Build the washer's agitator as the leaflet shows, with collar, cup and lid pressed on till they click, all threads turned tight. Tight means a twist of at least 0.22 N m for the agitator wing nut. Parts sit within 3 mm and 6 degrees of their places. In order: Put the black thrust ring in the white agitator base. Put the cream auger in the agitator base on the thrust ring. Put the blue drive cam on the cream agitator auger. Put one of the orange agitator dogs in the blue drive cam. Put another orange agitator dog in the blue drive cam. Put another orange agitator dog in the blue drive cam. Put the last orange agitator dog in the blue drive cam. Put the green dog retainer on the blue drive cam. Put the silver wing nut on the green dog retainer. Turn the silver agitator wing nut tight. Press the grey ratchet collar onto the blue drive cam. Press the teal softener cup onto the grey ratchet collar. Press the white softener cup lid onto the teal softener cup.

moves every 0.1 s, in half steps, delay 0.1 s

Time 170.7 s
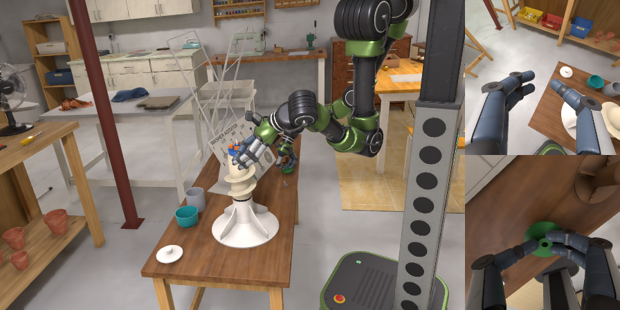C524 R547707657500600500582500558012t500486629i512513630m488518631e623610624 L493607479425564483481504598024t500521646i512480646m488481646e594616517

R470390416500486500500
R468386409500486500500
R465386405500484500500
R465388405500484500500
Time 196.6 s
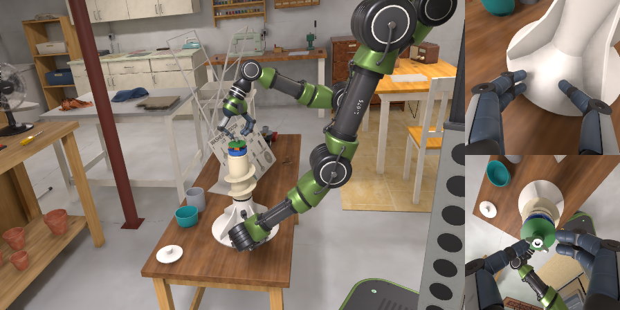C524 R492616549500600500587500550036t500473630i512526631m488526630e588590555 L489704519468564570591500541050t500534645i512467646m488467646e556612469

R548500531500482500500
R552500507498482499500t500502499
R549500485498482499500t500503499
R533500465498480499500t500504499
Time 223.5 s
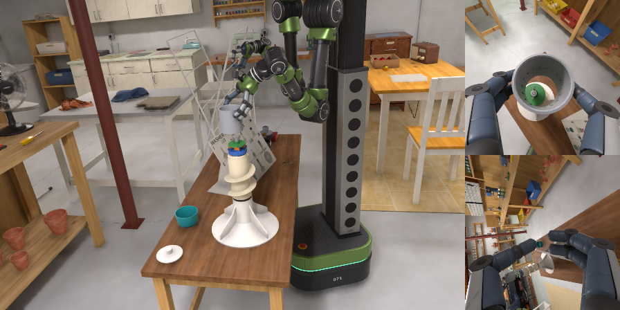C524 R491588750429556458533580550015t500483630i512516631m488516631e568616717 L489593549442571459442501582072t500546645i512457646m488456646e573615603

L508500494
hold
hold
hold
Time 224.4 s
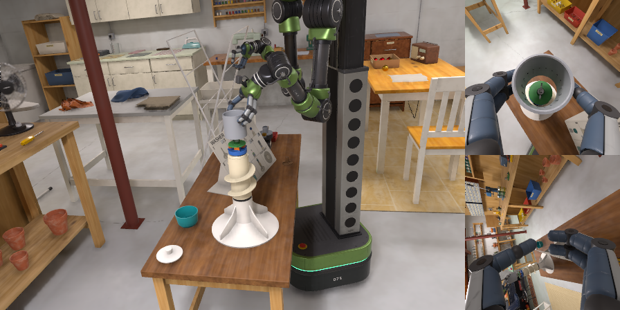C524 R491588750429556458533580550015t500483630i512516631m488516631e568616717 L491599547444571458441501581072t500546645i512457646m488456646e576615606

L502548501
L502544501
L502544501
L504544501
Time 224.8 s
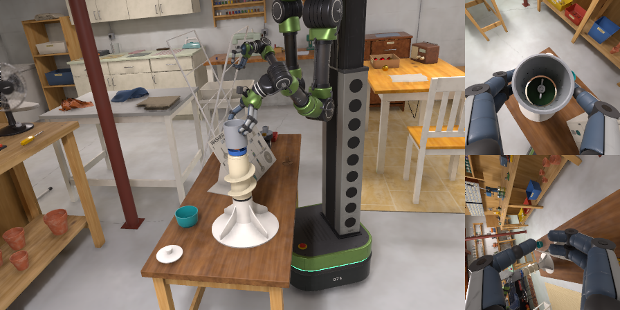C524 R491588750429556458533580550015t500483630i512516631m488516631e568616717 L491607547444571458441501581072t500546645i512457646m488456646e579616610

L504542501
L503538503
L504532501
L503528503
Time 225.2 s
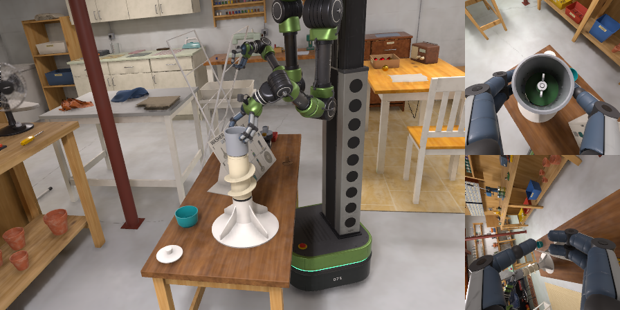C524 R491588750429556458533580550015t500483630i512516631m488516631e568616717 L492614547444571458441501581072t500546645i512457646m488456646e582616613

L505526504
L505526504
L507530504
L505530504
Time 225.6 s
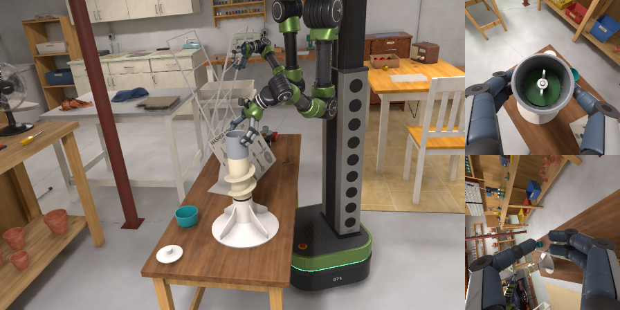C524 R491588751429556458533580550015t500483630i512516631m488516631e568616717 L492617547443570457441501581072t500546645i512456646m488456646e584616615

L503526503
L502514501
L500502500
L498492499
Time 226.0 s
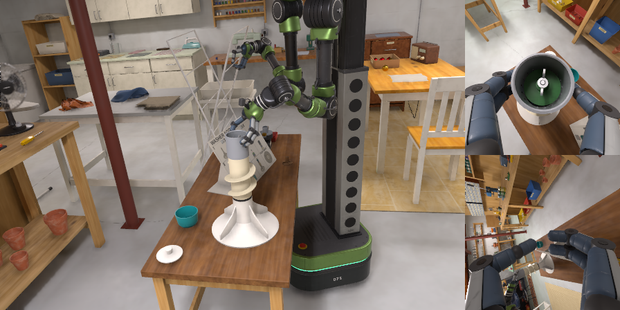C524 R491588751429556458533580550015t500483630i512516631m488516631e568616717 L492617547443569457441501581072t500545644i512456646m488456646e584616616

L498484499
L498484499
hold
hold
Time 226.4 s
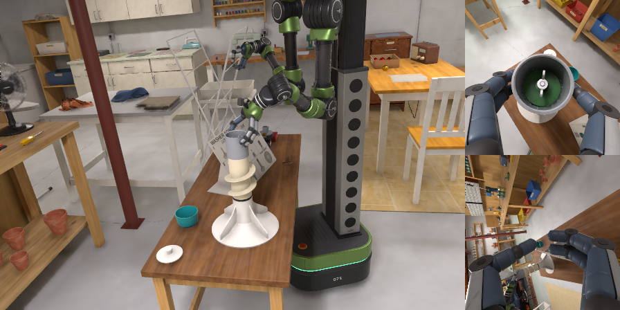C524 R491588750429556458533580550015t500483630i512516631m488516631e568616717 L491617547444571458441501581072t500545645i512456646m488456646e583616614

hold
hold
hold
L502500501t500479497i500518498m500518498
L504506501t500499500i500500501m500500501
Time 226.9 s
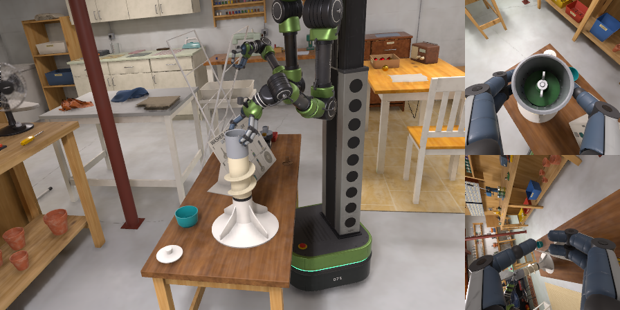C524 R491588750429556458533580550015t500483630i512516631m488516631e568616717 L491616547444571458441501581072t500546645i512456646m488456646e583616614

Lt500501500i500499500m500499500
Lt500502500i500498500m500497500
Lt500503500i500497500m500497500
L505498504t500507501i500493500m500493500
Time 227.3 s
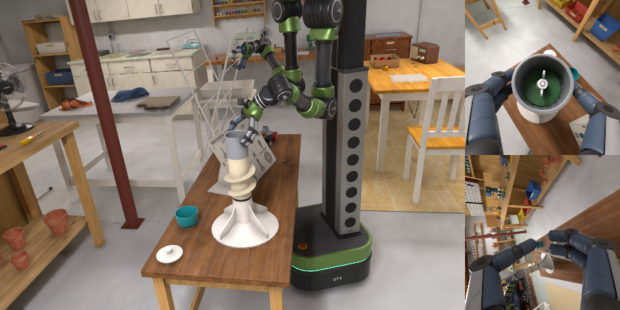C524 R491588750429556458533580550015t500483630i512516631m488516631e568616717 L491617547444571458441501581078t500548644i512454647m488453647e583616614

L517482512t500515501i500486500m500487500
L533464522t500512501
L545448530t500507500i500492500
L548442533t500501500
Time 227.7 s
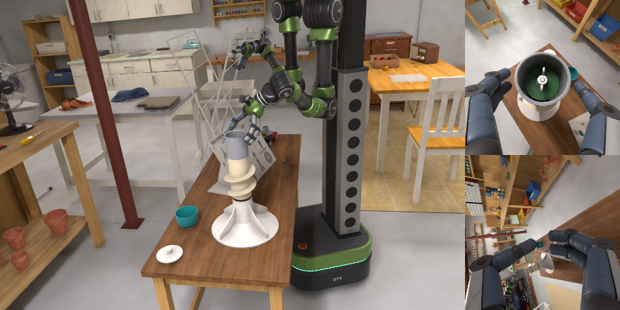C524 R491588750429556458533580550015t500483630i512516631m488516631e568616717 L494614549444571458441501581103t500561646i512441647m488441647e584616615

L538456526
hold
hold
hold
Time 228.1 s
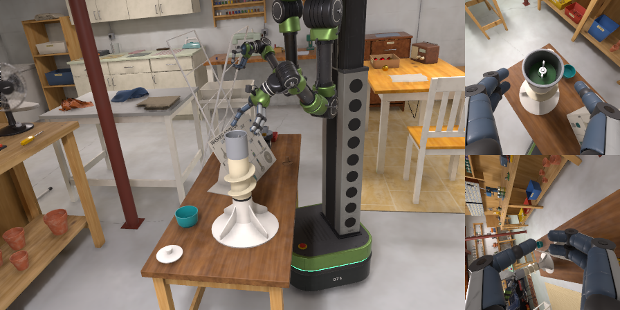C524 R491588751429556458533580550015t500483630i512516631m488516631e568616717 L499607553444571458441501581105t500561646i512440647m488440647e585616617

L502498501
hold
L497492503498500499500t500505500i500495500m500495500
L471468511494498494500t500507500i500493500m500493500
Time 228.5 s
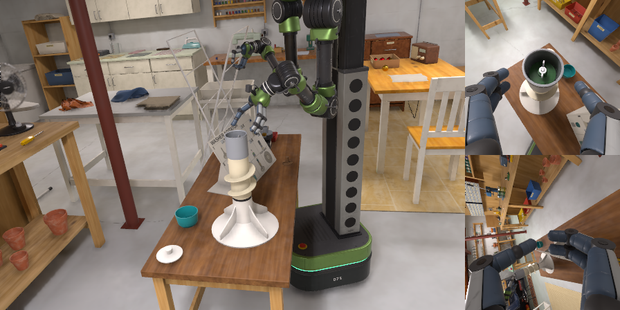C524 R491588750429556458533580550015t500483630i512516631m488516631e568616717 L499607553444571458441501581105t500562646i512440647m488440647e586616617

L440442522487496487500t500506500
L404436533482494483500
L381450544482492483500
L369478550484492486500
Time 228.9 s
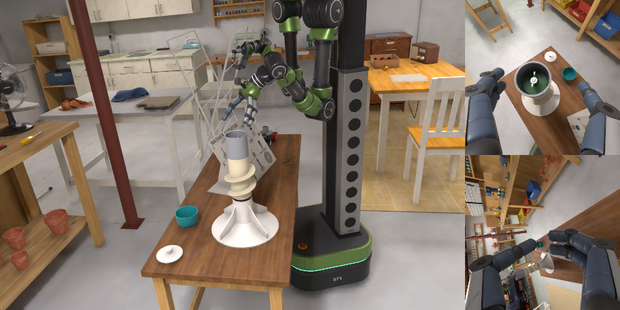C524 R491588750429556458533580550015t500483630i512516631m488516631e568616717 L490600556450572452440511579118t500568646i512433647m488433647e579616611

L367504556487492489500
L371532555490492492500
L379554551493492496500
L390578544497490497500
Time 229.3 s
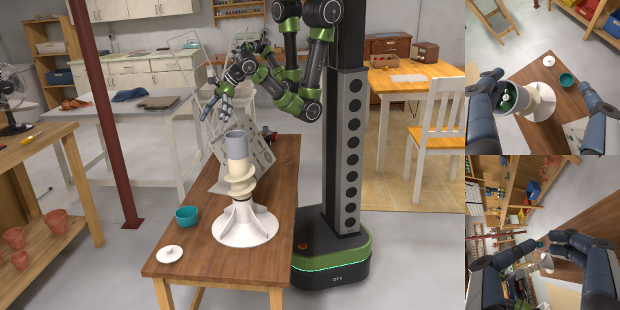C524 R491588750429556458533580550015t500483630i512516631m488516631e568616717 L469601563457572445437520575119t500568646i512433647m488433647e565614606

L400598538500488500500
L411612531501488503500
L421624526502488505500
L429630522504488506500
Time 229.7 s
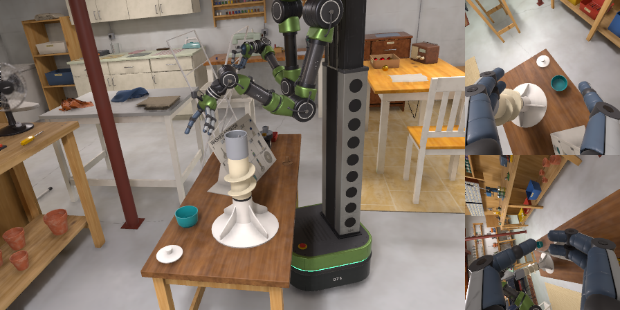C524 R491588751429556458533580550015t500483630i512516631m488516631e568616717 L453616569462572441432521570119t500568646i512433647m488433647e560613608

L438626519506488506500
L457594513504492506500
L478556507
hold
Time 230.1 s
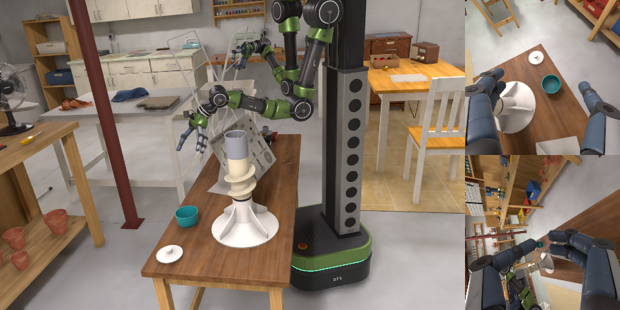C524 R491588751429556458533580550015t500483630i512516631m488516631e568616717 L443633572464572441427518566119t500568646i512433647m488433647e558613610

hold
hold
hold
hold
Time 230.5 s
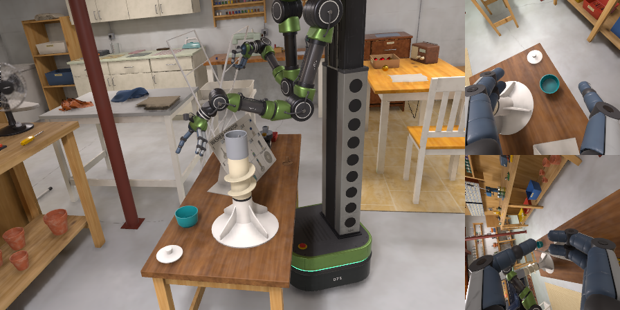C524 R491588751429556458533580550015t500483630i512516631m488516631e568616717 L442635572463572441427517566119t500568646i512433647m488433647e558613610

hold
L503500497
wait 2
L501498498
hold
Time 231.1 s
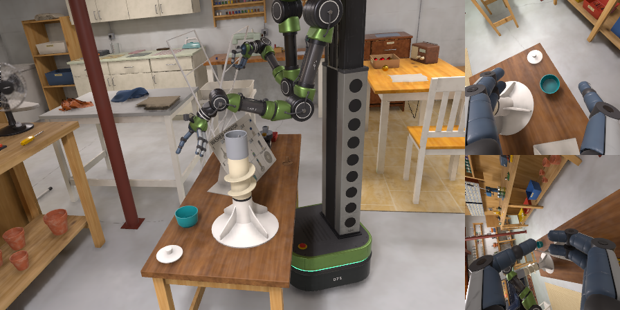C524 R491588751429556458533580550015t500483630i512516631m488516631e568616717 L443635572463572441427517566119t500568646i512433647m488433647e558613610

hold
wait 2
R503504499 L503504499
R503516499e500518500 L503516499e500518500
R503536499e500536500 L503536499e500536500
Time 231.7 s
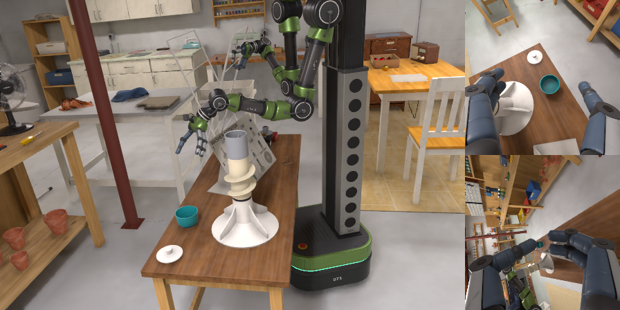C524 R491588751429556458533580550015t500483630i512516631m488516631e568616717 L442635571463572441427517566119t500568646i512433647m488433647e558613610

R502554501e500552500 L502552501e500552500
R502564501e501558496 L502562501e502558501
R502564501e501558496 L502564501e502558501
R503556499e500558500 L502556501e500558500
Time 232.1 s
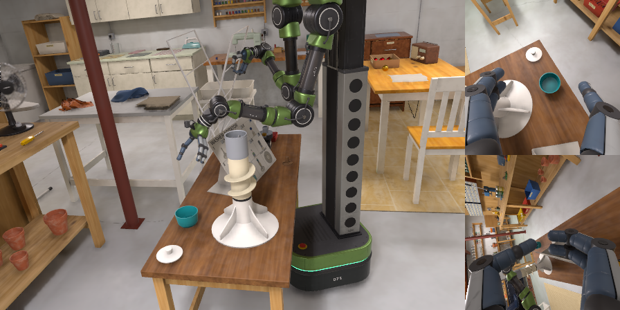C524 R491596751429556458533580550015t500483630i512516631m488516631e568622716 L442644571463572441427517566119t500568646i512433647m488433647e558619610

R504540499e498552506 L502540501e498550499
hold
hold
R502500501
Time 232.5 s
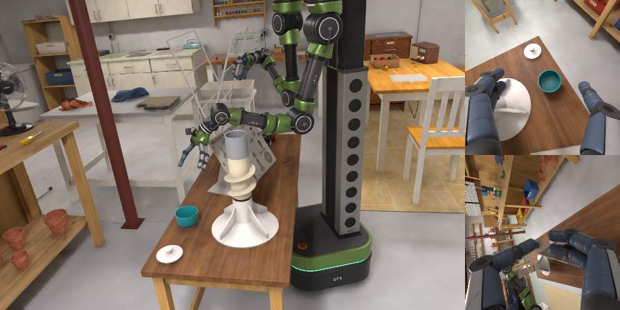C524 R491602750429556458533580550015t500483630i512516631m488516631e568630717 L442650572463572441427517566119t500568646i512433647m488433647e558627610

L503500499
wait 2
L496522473503496503500
L489546452505492504500
L482578449508490507500
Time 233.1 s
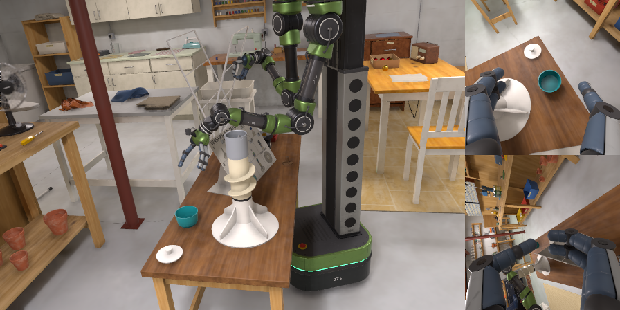C524 R491602751429556458533580550015t500483630i512516631m488516631e568631717 L442651571463572441427517566119t500568646i512433647m488433647e558628609

L478600467509492510500
L477614486511494510500
L476618496513494513500
L477616499513494513500
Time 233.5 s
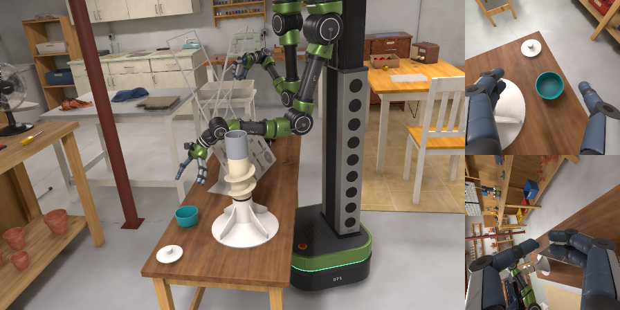C524 R491602750429556458533580550015t500483630i512516631m488516631e568631717 L439664565463573443423511563119t500568646i512433647m488433647e556627608

L479608499511494510500
L484588499509496510500
L489566501
L494538500
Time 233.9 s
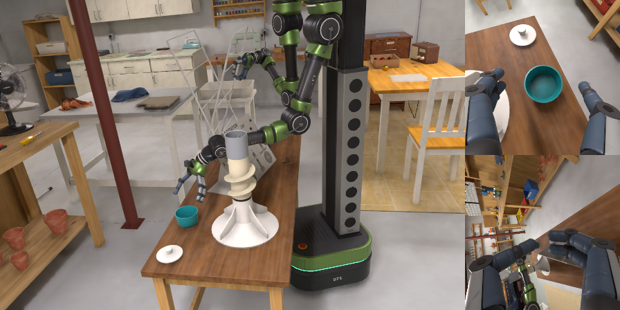C524 R491602751429556458533580550015t500483630i512516631m488516631e568631717 L435682564461574446421503561119t500568646i512433647m488433647e553626606

hold
L502506501502500501500
hold
hold
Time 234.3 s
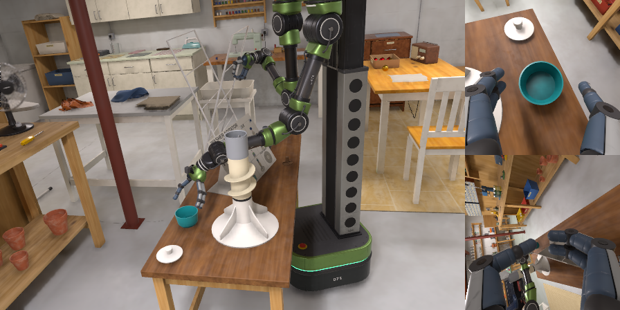C524 R491602751429556458533580550015t500483630i512516631m488516631e568631717 L434687564459574447421500561119t500568646i512433647m488433647e552625606

hold
L498524495
L493548489
L491566484
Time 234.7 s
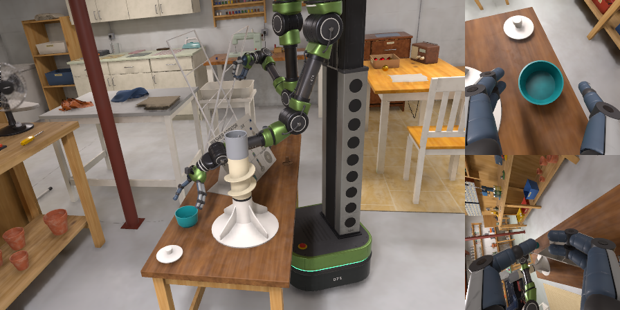C524 R491602751429556458533580550015t500483630i512516631m488516631e568631717 L434689564460575447421500561119t500568646i512433647m488433647e551625606

L491570484
L496560488
L499546491
L501528496
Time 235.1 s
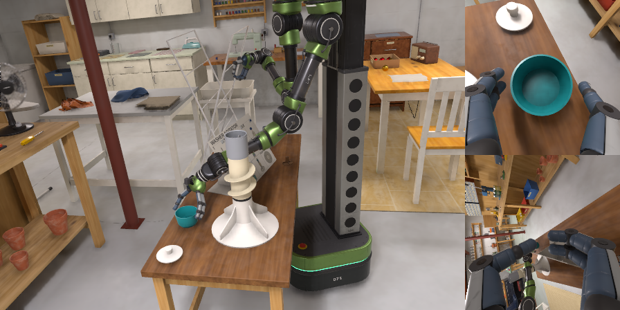C524 R491603750429556458533580550015t500483630i512516631m488516631e568631717 L432699562460575447421500561119t500568646i512433647m488433647e545622603

hold
hold
hold
hold
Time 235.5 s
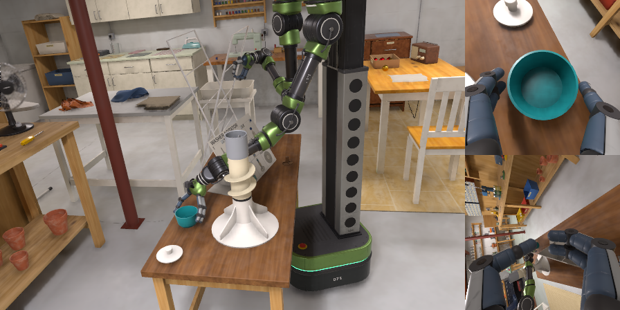C524 R491603751429556458533580550015t500483630i512516631m488516631e568631717 L432702562460575447421500561119t500568646i512433647m488433647e543621603

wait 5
Lt500495500i500504500m500505500
L502498501
hold
Lt500496500i500504500m500504500
Lt500495500m500504500
Li500504500m500504500
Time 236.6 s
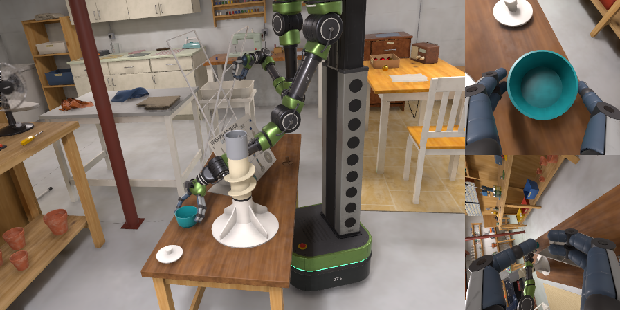C524 R491603751429556458533580550015t500483630i512516631m488516631e568631717 L432702562460575447421500561108t500563646i512437647m488438647e543621603

Lt500496500i500504500m500504500
Lt500495500m500504500
Li500504500m500504500
Lt500495500i500504500m500504500
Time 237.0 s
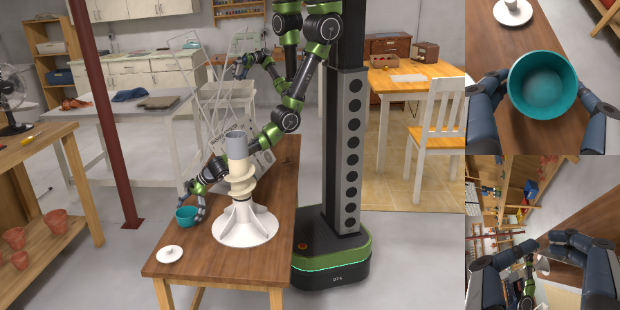C524 R491603751429556458533580550015t500483630i512516631m488516631e568631717 L432702562460575447421500561097t500557646i512442647m488444647e543621603

Lt500495500m500505500
Lt500495500i500504500m500505500
Lt500495500i500504500m500505500
Lt500501500i500504500m500499500
Lt500495500i500502500m500504500
Lt500483499i500511500m500513500
Lt500471497i500520500m500522499
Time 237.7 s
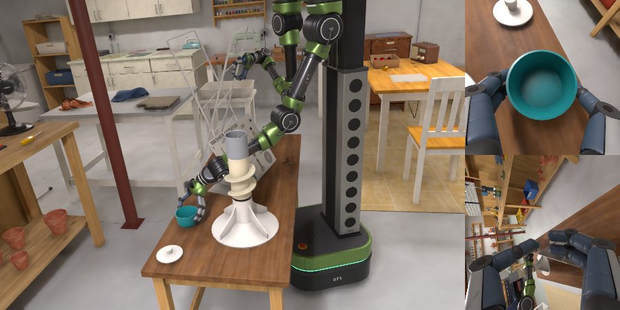C524 R491603751429556458533580550015t500483630i512516631m488516631e568631717 L432702562460575447421500561088t500552645i512447647m488448647e543621603

Lt500469496i500524499m500525499
Lt500469495i500526498m500527498
Lt500469495m500528498
hold
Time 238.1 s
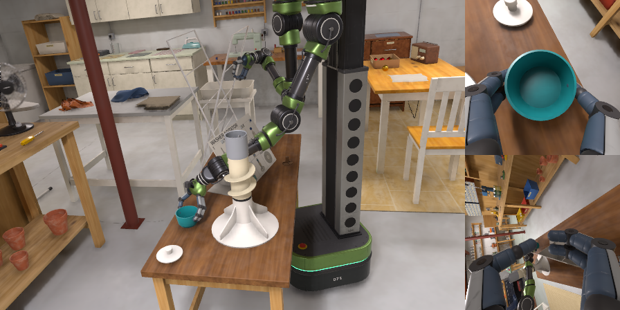C524 R491603751429556458533580550015t500483630i512516631m488516631e568631717 L432702562460575447421500561083t500548645i512447647m488449646e543621603

hold
L507470504500498500500
L516440510499494502500
L531406521499488502500
L549384530500480500500
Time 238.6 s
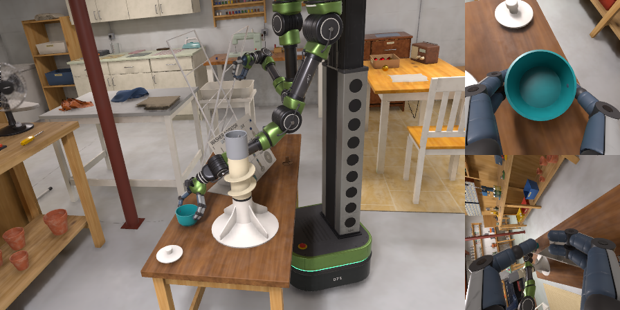C524 R491603750429556458533580550015t500483630i512516631m488516631e568631717 L433699562460575447420500560083t500548645i512447647m488449646e545622604

L560370533500474500500
L566366535500472500500
L566366535500470500500
L565366537503470499500
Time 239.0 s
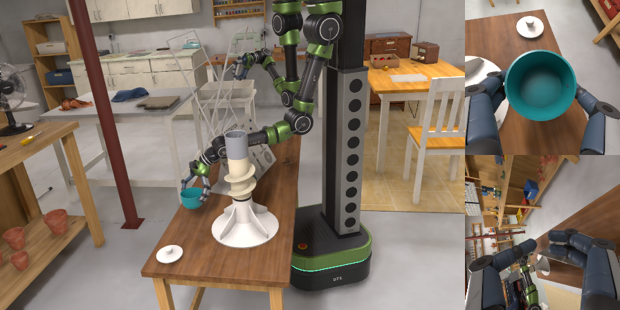C524 R491602751429556458533580550015t500483630i512516631m488516631e568631717 L440680567466575443414500551083t500548645i512447647m488449646e558628609

L567366538503470499500
L568366536501472498500
L570366537501472498500
L571366533501472498500
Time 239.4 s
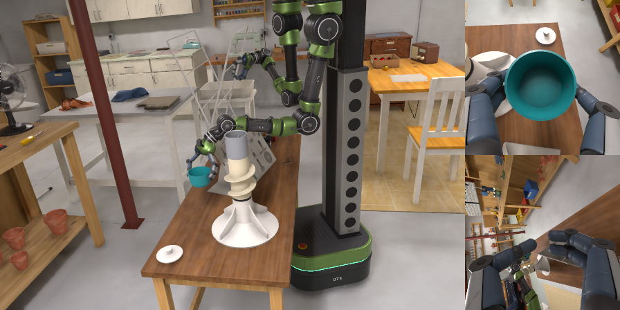C524 R491603751429556458533580550015t500483630i512516631m488516631e568631717 L451660573475575439407499538083t500548645i512447647m488449646e566630612

L574368530501472498500
L578370525501472498500
L581372522501472498500
L583372516501472498500
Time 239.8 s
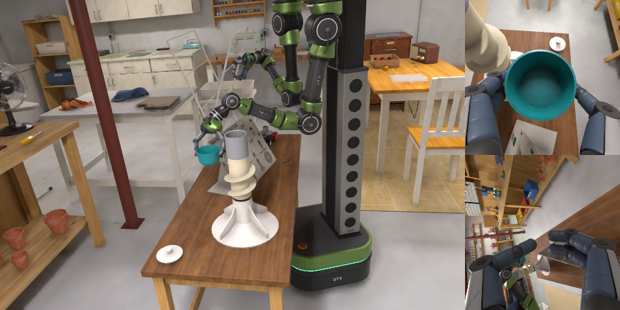C524 R491603751429556458533580550015t500483630i512516631m488516631e568631717 L462639578484576437403499524083t500548645i512447647m488449646e568630614

L585374510501472498500
L587376505501472498500
L586382502501474498500
L581390498501476496500
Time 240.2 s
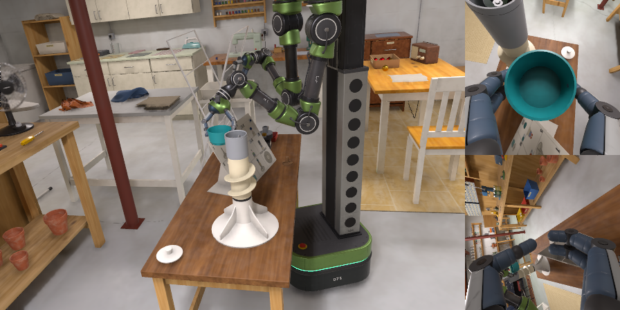C524 R491603751429556458533580550015t500483630i512516631m488516631e568631717 L475619580494576435400499509083t500548645i512447647m488449646e565629615

L566410497501480496500
L549434498499486497500
L530460498499492497500
hold
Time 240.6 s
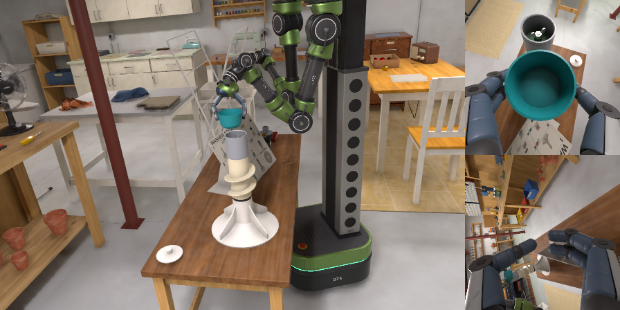C524 R491603751429556458533580550015t500483630i512516631m488516631e568631717 L487604580501577436400500497083t500548645i512447647m488449646e559628615

hold
L503496499
hold
hold
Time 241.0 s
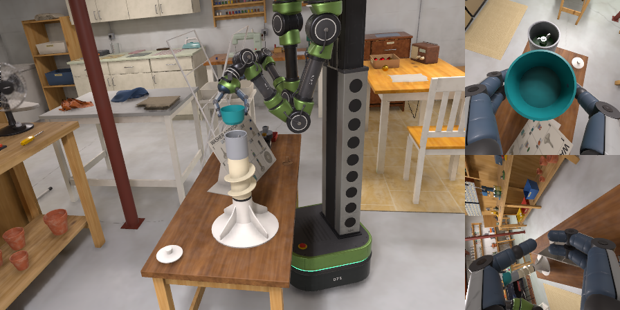C524 R491603751429556458533580550015t500483630i512516631m488516631e568631717 L489602580503576435400501496083t500548645i512447647m488449646e557627616

L500482462501500498500
L501468424
L502470391
L506482377
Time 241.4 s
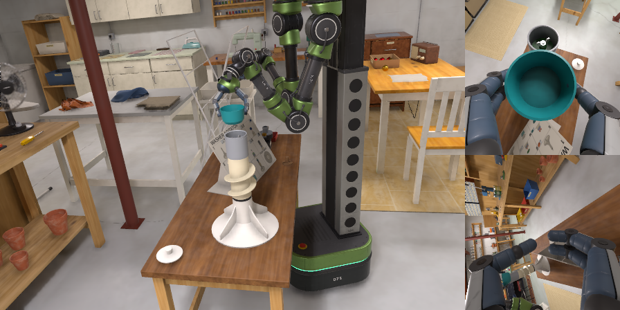C524 R491603751429556458533580550015t500483630i512516631m488516631e568631717 L488600576504576435400501496083t500548645i512447647m488449646e555627614

L508494374
L510500379500500500500
L509510400
L508518427
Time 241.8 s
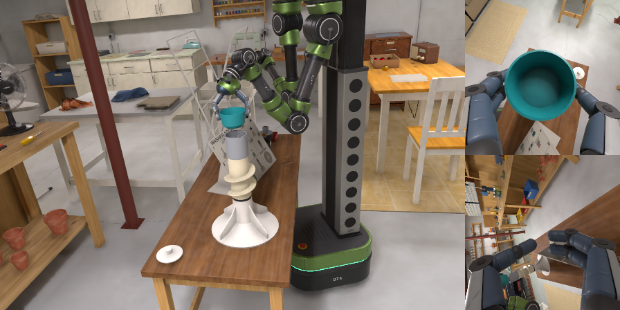C524 R491602750429556458533580550015t500483630i512516631m488516631e568631717 L489598557504577436400502496083t500548645i512447647m488449646e552625606

L504526457
L503528480
L502528494
L504528501
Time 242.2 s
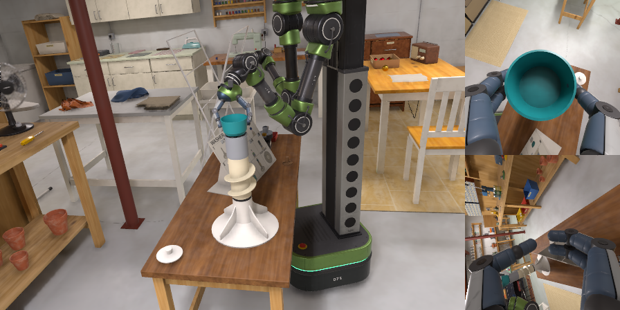C524 R491602750429556458533580550015t500483630i512516631m488516631e568631717 L490602547504577436400502496083t500548645i512447647m488449646e555626603

L502528505
L502528505
L501528504
L501524503
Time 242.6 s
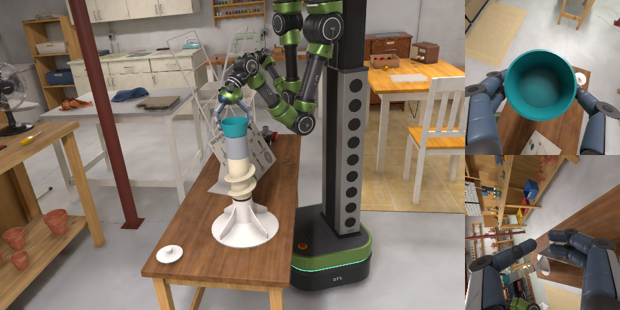C524 R491602751429556458533580550015t500483630i512516631m488516631e568631717 L490604547504576435400501496083t500548645i512447646m488449646e558627605

L500514500
L501502498
L501492496
L501486496
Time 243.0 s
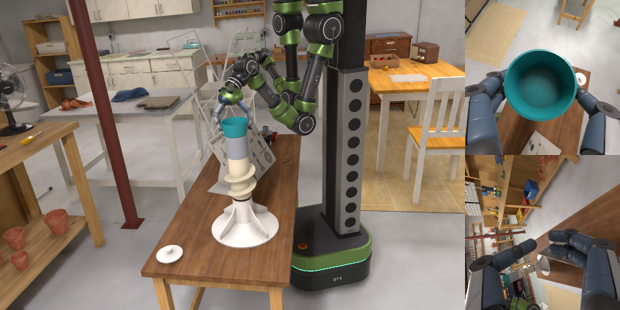C524 R491603751429556458533580550015t500483630i512516631m488516631e568631717 L490604547504576435400501496083t500548645i512447646m488449646e558627605

L501486496
hold
hold
hold
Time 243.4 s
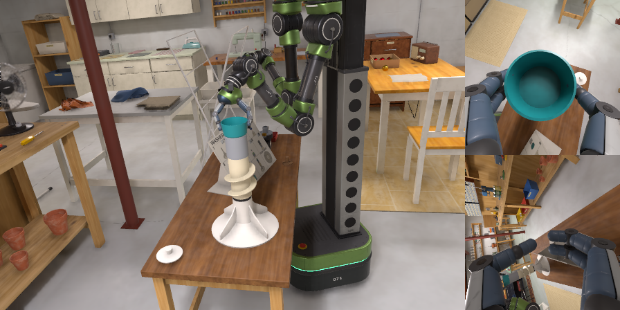C524 R491603750429556458533580550015t500483630i512516631m488516631e568631717 L490604547504577436400502496083t500548645i512447646m488448646e556627604

hold
hold
L502500501t500477498i500519500m500520500
L501504503t500492500i500507500m500507500
Lt500501500i500499500m500499500
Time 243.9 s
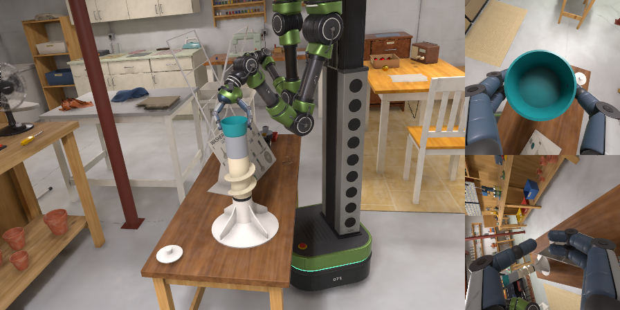C524 R491602751429556458533580550015t500483630i512516631m488516631e568631717 L490603547504577436400502496083t500548645i512447646m488448647e556627604

Lt500502500i500498500m500498500
Lt500503500i500497500m500497500
L502496505t500504500i500496500m500496500
L502480518t500515500i500488500m500488500
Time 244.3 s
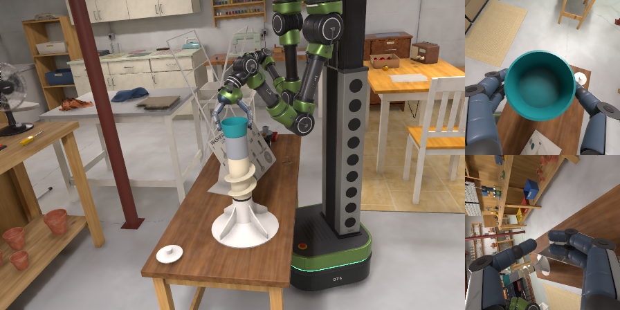C524 R491602750429556458533580550015t500483630i512516631m488516631e568631717 L490604547504576436400502496090t500551645i512444646m488445646e557627604

L501460534t500517500i500486500m500485500
L501442547i500490500m500490500
L499438552t500506500i500499500m500497500
L501452540i500502500
